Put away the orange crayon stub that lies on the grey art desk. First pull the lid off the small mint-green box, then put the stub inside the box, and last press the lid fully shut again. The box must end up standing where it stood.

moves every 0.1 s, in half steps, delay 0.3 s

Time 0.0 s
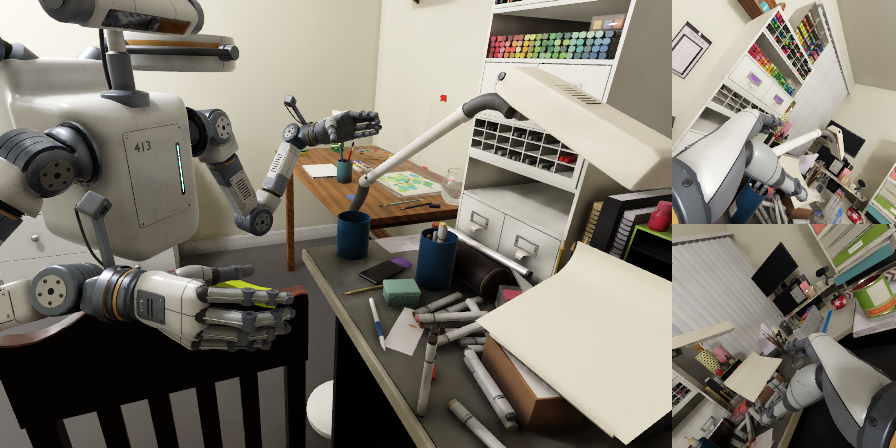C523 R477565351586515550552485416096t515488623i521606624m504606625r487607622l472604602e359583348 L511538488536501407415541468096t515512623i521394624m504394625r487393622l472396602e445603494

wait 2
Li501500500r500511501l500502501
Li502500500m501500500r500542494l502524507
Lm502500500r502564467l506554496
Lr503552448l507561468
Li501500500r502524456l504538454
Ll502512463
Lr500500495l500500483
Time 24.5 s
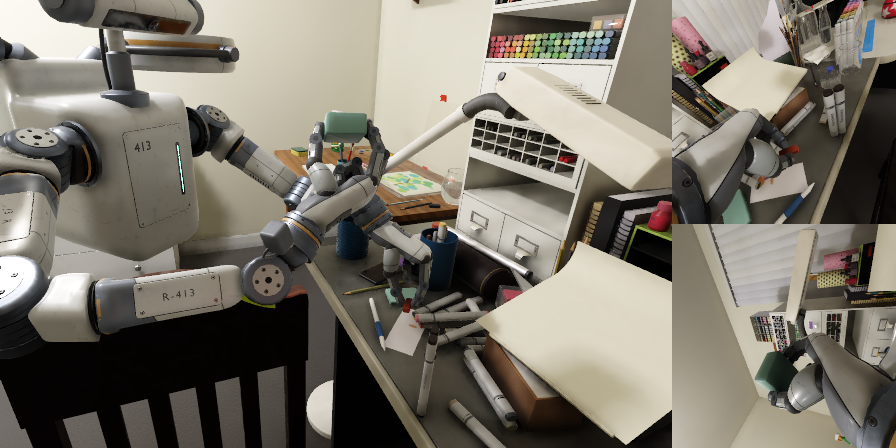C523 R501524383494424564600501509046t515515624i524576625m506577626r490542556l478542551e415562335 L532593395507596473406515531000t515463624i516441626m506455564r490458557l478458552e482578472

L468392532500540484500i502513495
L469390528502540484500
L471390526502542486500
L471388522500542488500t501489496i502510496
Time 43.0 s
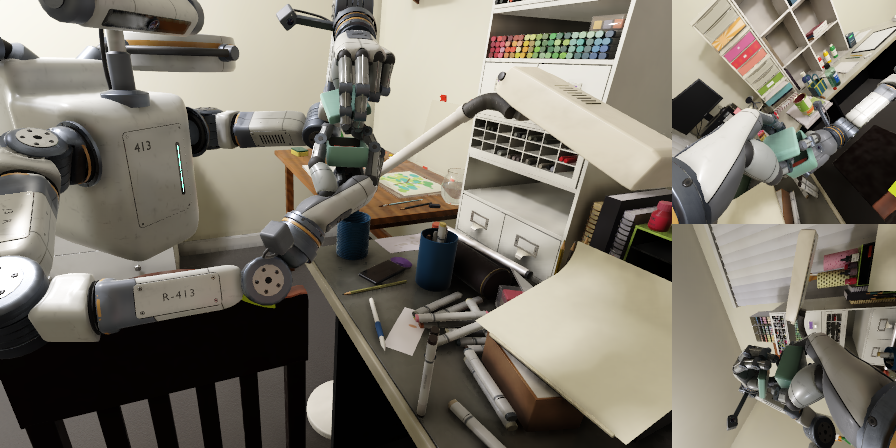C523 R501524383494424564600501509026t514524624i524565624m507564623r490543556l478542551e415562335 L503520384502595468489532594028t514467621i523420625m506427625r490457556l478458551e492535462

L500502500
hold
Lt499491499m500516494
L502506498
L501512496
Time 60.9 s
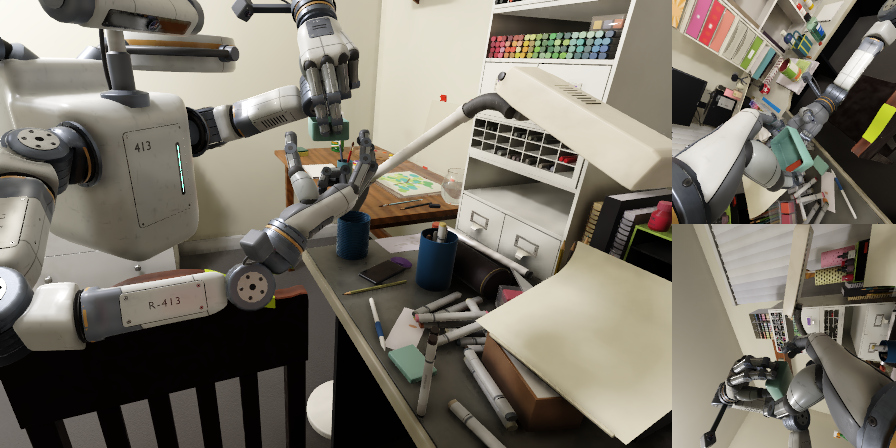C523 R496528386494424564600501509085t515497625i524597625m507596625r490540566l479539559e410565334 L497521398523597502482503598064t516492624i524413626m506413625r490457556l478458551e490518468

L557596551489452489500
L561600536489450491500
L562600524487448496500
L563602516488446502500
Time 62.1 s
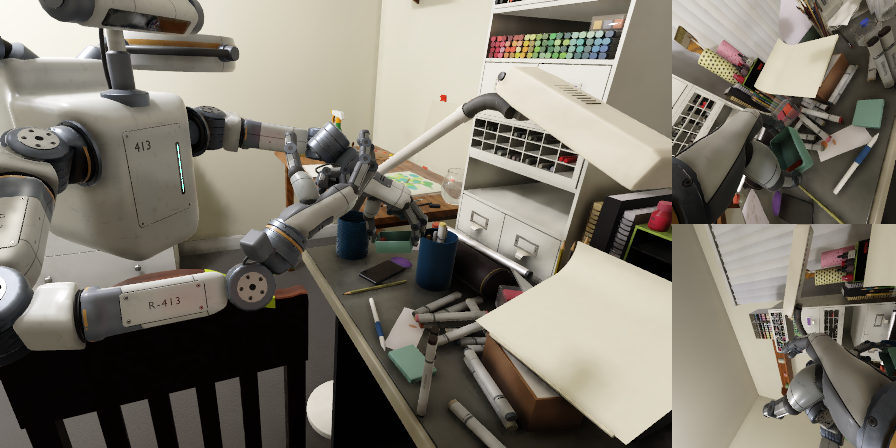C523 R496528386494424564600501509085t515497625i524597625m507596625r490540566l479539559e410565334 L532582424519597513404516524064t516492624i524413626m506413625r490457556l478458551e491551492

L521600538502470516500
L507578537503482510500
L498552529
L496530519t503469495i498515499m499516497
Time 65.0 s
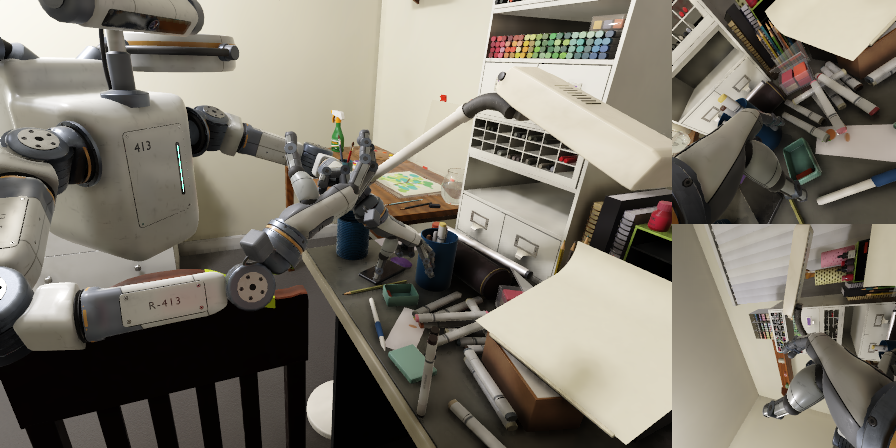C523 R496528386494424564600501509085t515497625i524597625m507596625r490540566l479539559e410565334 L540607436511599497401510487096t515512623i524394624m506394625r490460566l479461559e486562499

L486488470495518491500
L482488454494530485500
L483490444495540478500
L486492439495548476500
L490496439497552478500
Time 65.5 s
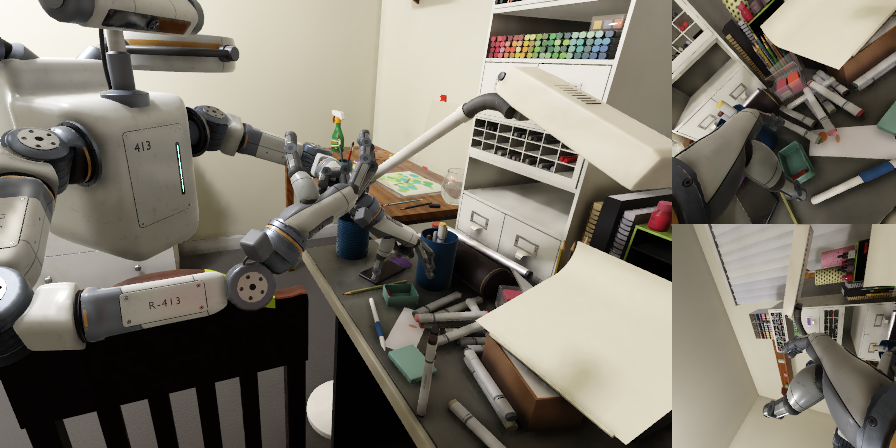C523 R496528386494424564600501509085t515497625i524597625m507596625r490540566l479539559e410565334 L538605431515599493401515496096t515512623i524394624m506394625r490460566l479461559e486562499

L494502440504552481500e503494496
L498504440506552485500
L500504437509554489500
L500508437513554494500
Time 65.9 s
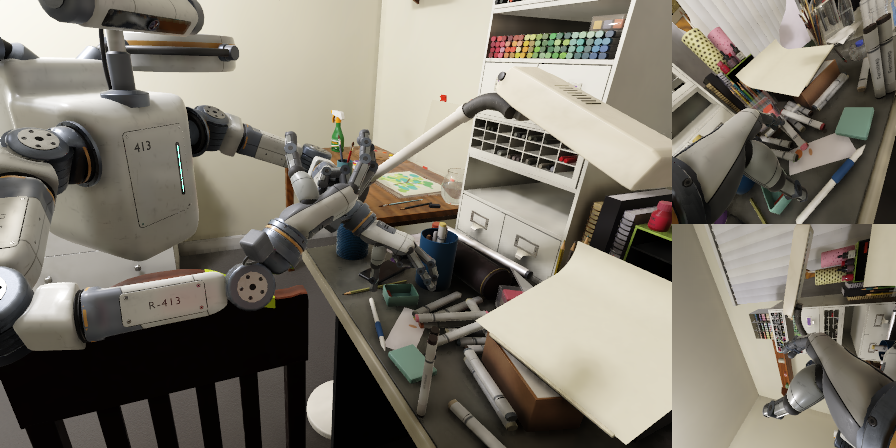C523 R496528386494424564600501509085t515497625i524597625m507596625r490540566l479539559e410565334 L536604417527595485410530531096t515512623i524394624m506394625r490460566l479461559e485564500

L502510435516554500500
L503514433517552504500
L505518433515546506500
L507520432513540508500
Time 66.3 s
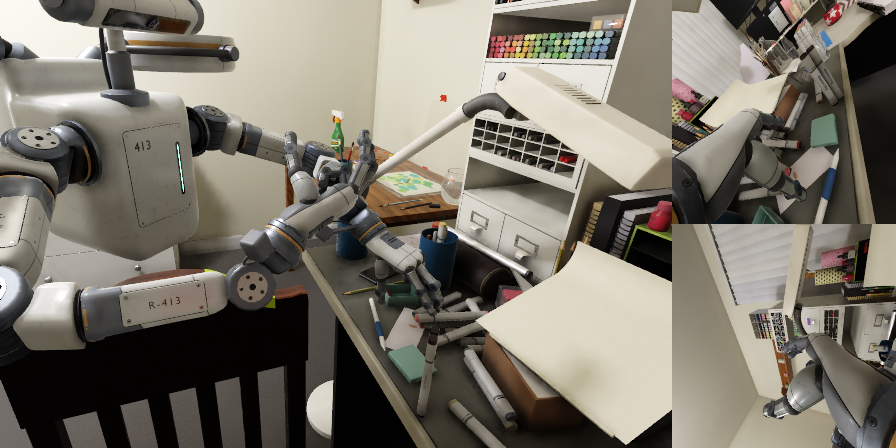C523 R496528386494424564600501509085t515497625i524597625m507596625r490540566l479539559e410565334 L536606404526595484432530567096t515512623i524394624m506394625r490460566l479461559e488561495

L505518447507524505500
L501516462502510502500e500500452
L500514482
hold
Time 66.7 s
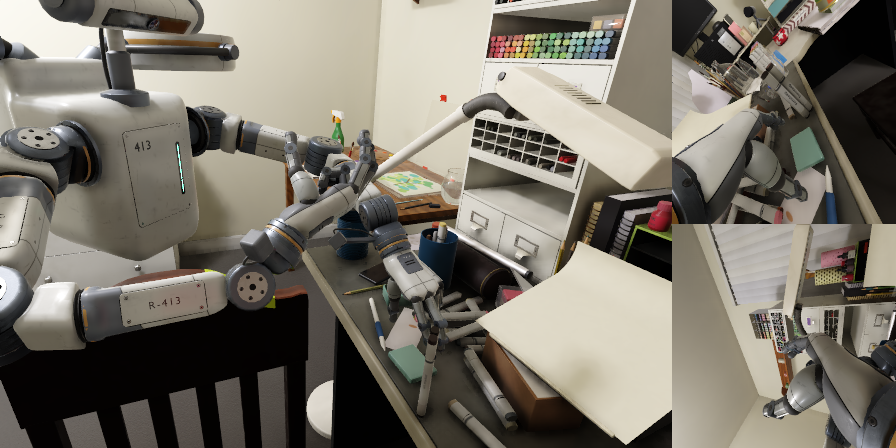C523 R496528386494423564600501509085t515497625i524597625m507596625r490540566l479539559e410565334 L537610389515598488456518588096t515512623i524394624m506394625r490460566l479461559e492555478

hold
hold
hold
hold
hold
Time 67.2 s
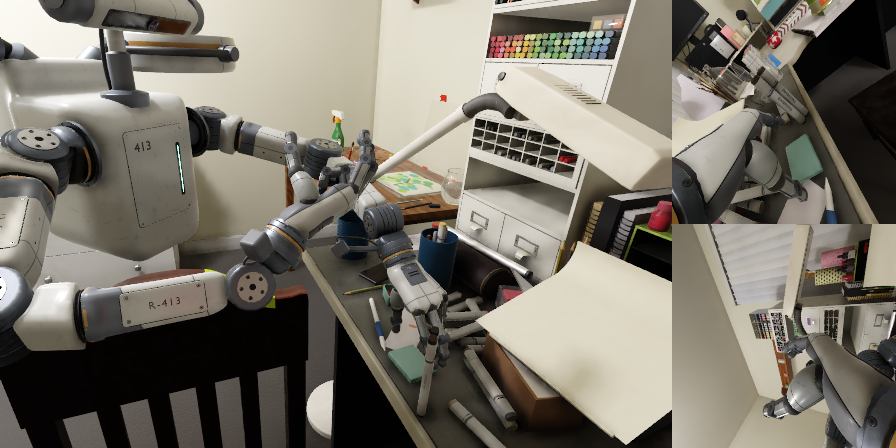C523 R496528386494424564600501509085t515497625i524597625m507596625r490540566l479539559e410565334 L537612386515598488458517589096t515512623i524394624m506394625r490460566l479461559e492555472

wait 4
L502510500507500507500t500490502i500508501m500505500
L502522498514502516500
L501528496515502520500t500491501i500507501m500505500
L501530496514500518500t500495500i500505500m500505500
L500526498509500511500t500496500i500505500m500505500
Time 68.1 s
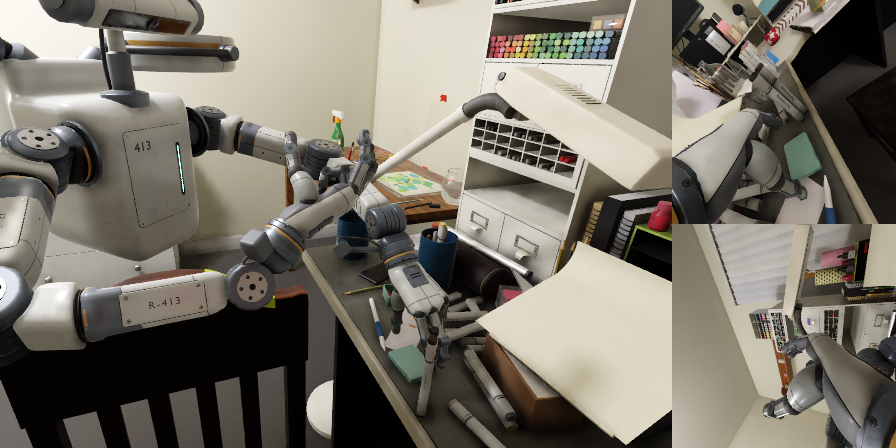C523 R496528386494424564600501509085t515497625i524597625m507596625r490540566l479539559e410565334 L538613386511599492457512590095t515508624i524399625m506396625r490460566l479461559e492555471

L500518500t500495500i500504500m500505500
L500510502t500495500i500505500m500505500
L500504500t500495500i500505500m500505500
Lt500495500m500505500
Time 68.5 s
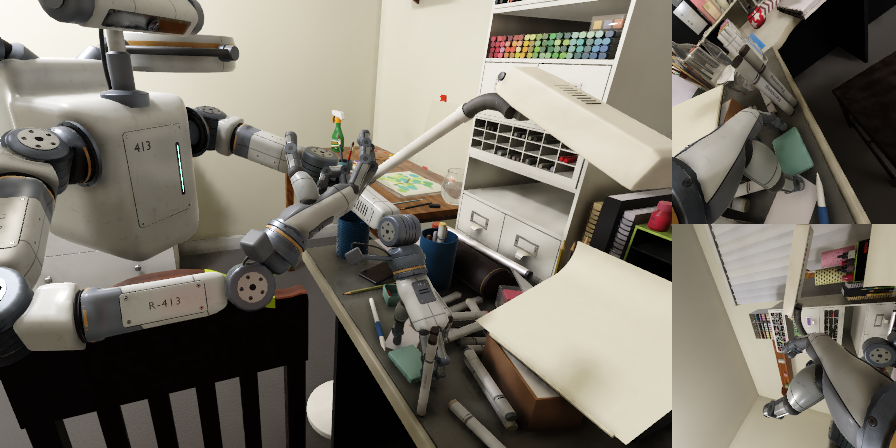C523 R496528385494424564600501509085t515497625i524597625m507596625r490540566l479539559e410565334 L537619386500600500457499590080t515500624i524406625m506402625r490460566l479461559e490557461

Lt499500500i500499500m500505500
Lm500505500
Lt500499500i500501500m500501500
Lt501484500i499508500m500505499r500500499l500500499
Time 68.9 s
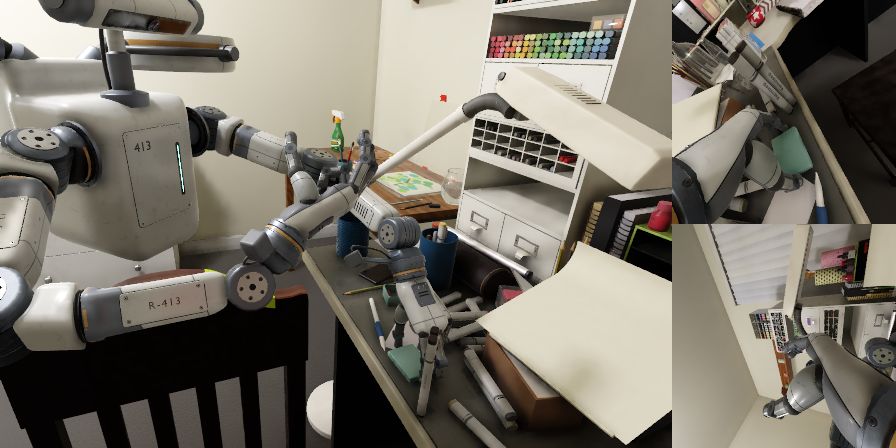C523 R496528386494424564600501509085t515497625i524597625m507596625r490540566l479539559e410565334 L537620386500600500457500590072t515496624i524410625m506408625r490460566l479461559e489558460

Lt502470498i499515500m500511499r500500497l500500497
Lt502462494i499518499m500517497l501500497
Lt502464494i499518499r500500497
Li499520499m499518497r500500497l501499497
hold
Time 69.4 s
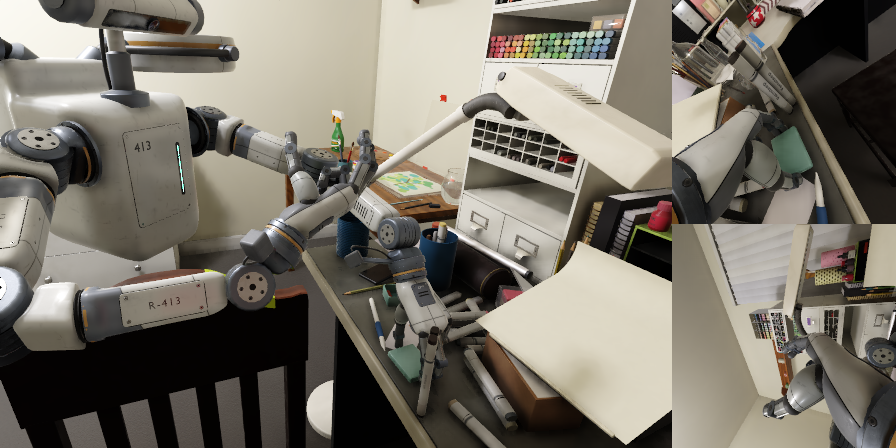C523 R496528386494424564600501509085t515497625i524597625m507596625r490540566l479539559e410565334 L537620386500600500457500590069t515494625i524410625m506410625r490460564l479461558e489558460

Lr500500497
Lr500499497l500500498
hold
L500492502500498498500
L501474504498496496500r500499498l500499498
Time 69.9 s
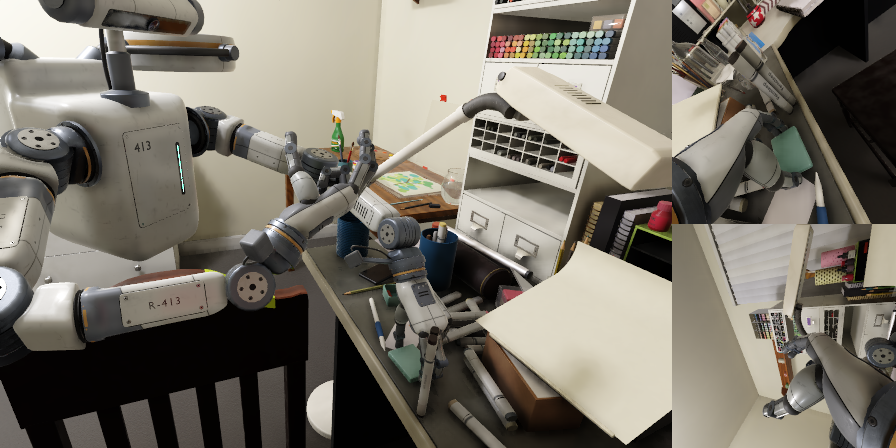C523 R496528386494424564600501509085t515497625i524597625m507596625r490540566l479539559e410565334 L537620386500600500457500590068t515493625i524411625m506410625r490460560l479460554e489558460

L502460514495490491500
L500460530490480485500
L495466541486472482500r499499499l500499499e510486590
L494470547481464480500e501506585
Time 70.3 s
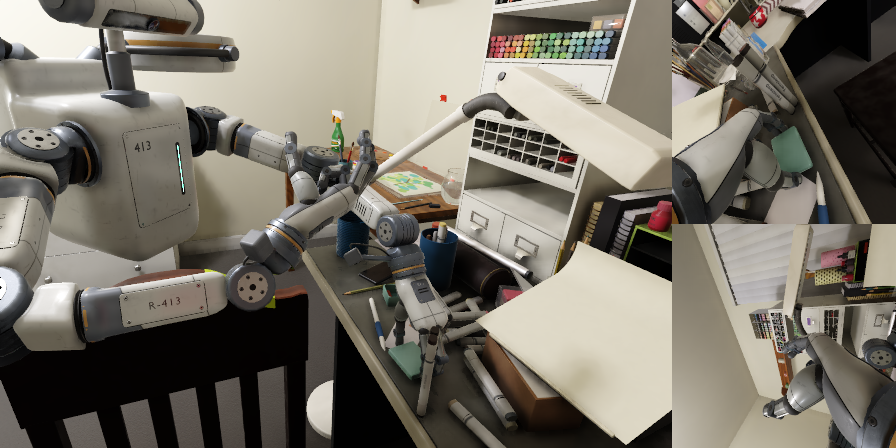C523 R496528386494424564600501509085t515497625i524597625m507596625r490540566l479539559e410565334 L537618386501600500456501590068t515493625i524411625m506410625r490459558l479460552e490557463

L494474551479460480500e490522582
L497480557478456485500
L498484561479450491500
L500486563480448499500
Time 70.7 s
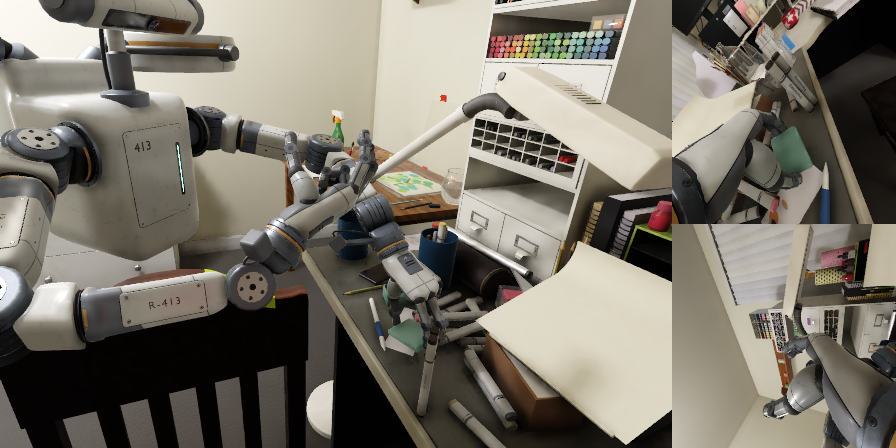C523 R496528386494424564600501509085t515497625i524597625m507596625r490540566l479539559e410565334 L537610394517598491440517578068t515493625i524411625m506410625r490458556l478459551e492554480

L502490564483448506500
L504496564490448515500
L504500562497448523500e501492508
L506502560504452528500
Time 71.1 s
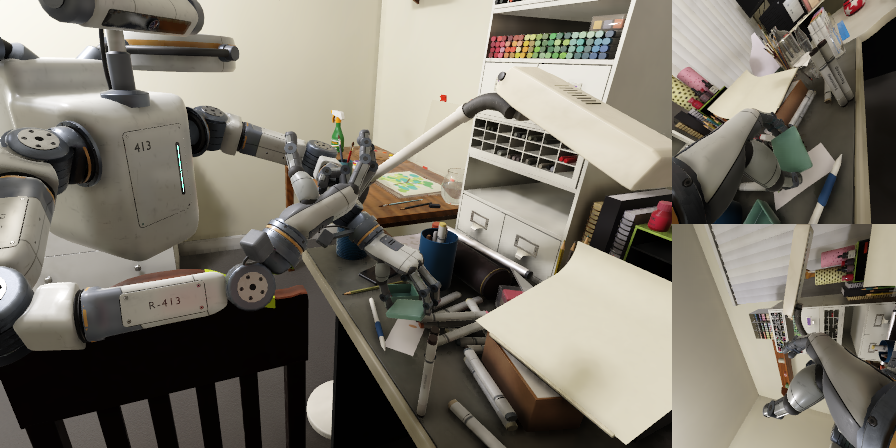C523 R496528386494424564600501509085t515497625i524597625m507596625r490540566l479539559e410565334 L537605407529594483419534548068t515493625i524411625m506410625r490458556l478458551e488561494

L508504560508456531500
L510510559512460533500
L511514557516466530500
L512518547513476521500
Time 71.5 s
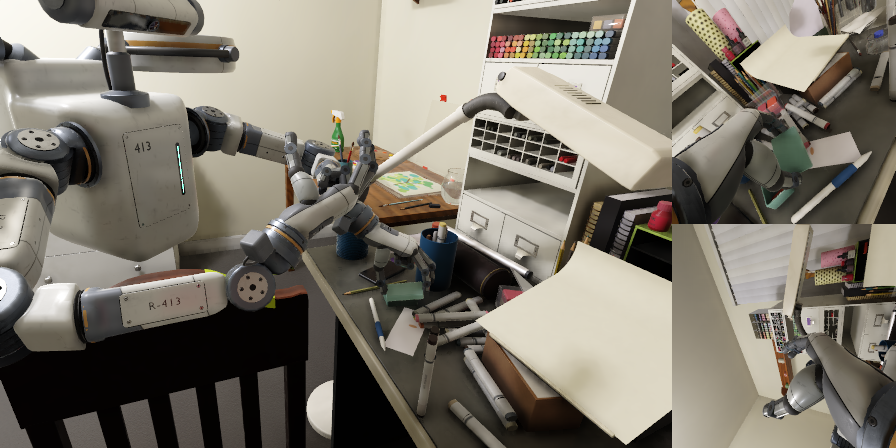C523 R496528386494424564600501509085t515497625i524597625m507596625r490540566l479539559e410565334 L537605421521597488403522511068t515493625i524411625m506410625r490458556l478458551e488560497

L512518533505490509500
L507514519502496504500
hold
L500500500
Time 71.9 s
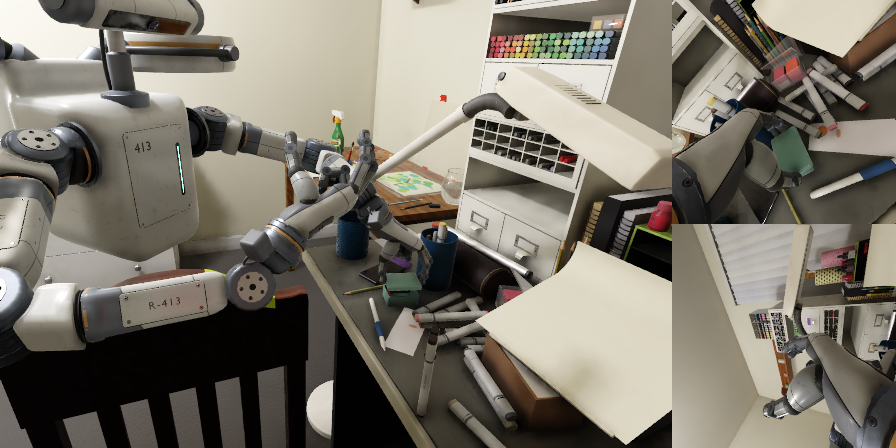C523 R496528386494424564600501509085t515497625i524597625m507596625r490540566l479539559e410565334 L539608434502600499401502487068t515493625i524411625m506410625r490458556l478458551e488559495

hold
L500500500t503461492i498522499m500520497r500499500
L500510500498500500500t503457490i498524498m500522496
L498520500496500499500
L500522500496500499500t503457490
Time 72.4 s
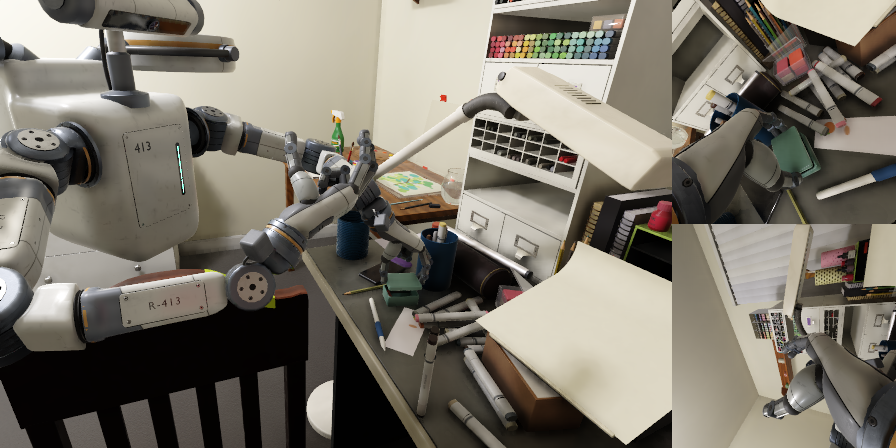C523 R496528386494424564600501509085t515497625i524597625m507596625r490540566l479539559e410565334 L540609437500600500401500485068t515493625i524411625m506410625r490458556l478458551e488559496

L500518500
L500516500
L498520500
L498520500
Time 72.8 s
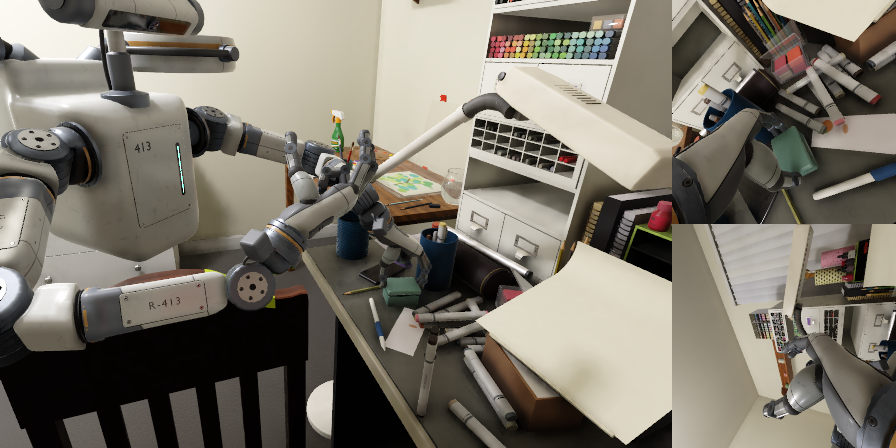C523 R496528386494424564600501509085t515497625i524597625m507596625r490540566l479539559e410565334 L540613437501600498401501485067t515493625i524411625m506410625r490457556l478458551e487561497

hold
hold
L498526500
L498530502
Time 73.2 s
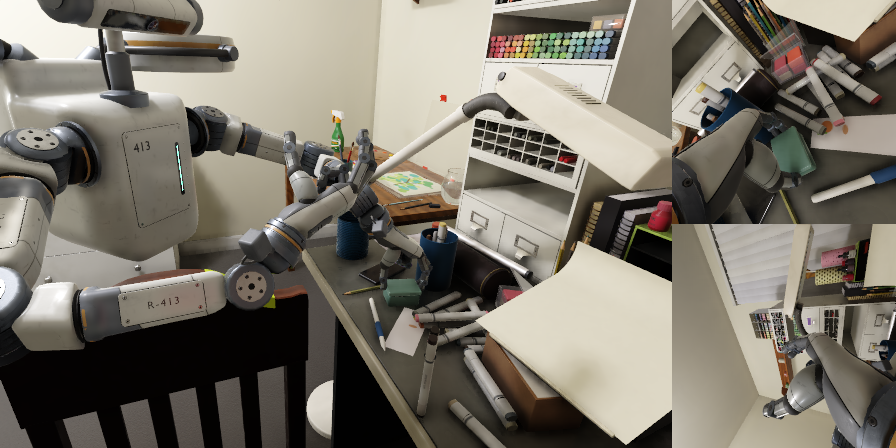C523 R495528386494424564600500509085t515497625i524597625m507596625r490540566l479539559e410565334 L540613436502600497401502485068t514494624i524411625m506411625r490457556l478458551e487561497

L496530502
hold
hold
hold
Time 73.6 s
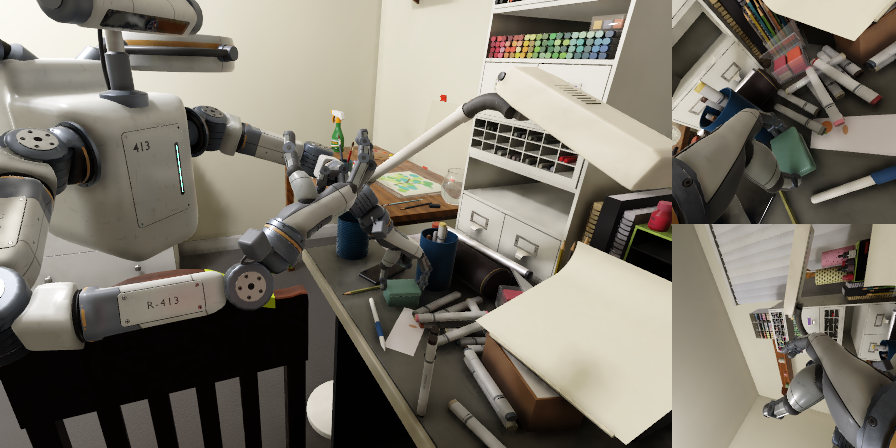C523 R495528386494424564600500509085t515497625i524597625m507596625r490540566l479539559e410565334 L540614436503600497401502485068t514494624i524412625m506412624r490457556l478458551e487562497

L496516501
L496504501
L498494500
L498486500
L500486500e504486499
L500492500
